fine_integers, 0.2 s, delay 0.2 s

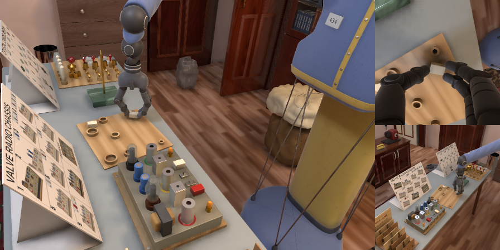R 782 -343 42, 0 -1 -100, -91 42 0, 30, tips 0 -28 176, 15 25 178, -15 23 178. Base. Camera 1089 617 651, -42 -72 -55, -89 46 8
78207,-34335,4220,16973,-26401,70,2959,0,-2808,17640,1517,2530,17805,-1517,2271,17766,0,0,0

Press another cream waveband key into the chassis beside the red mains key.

77945,-30771,9425,17591,-25924,35,1472,0,-2304,17534,1517,2047,17700,-1517,1832,17604,1,2,4
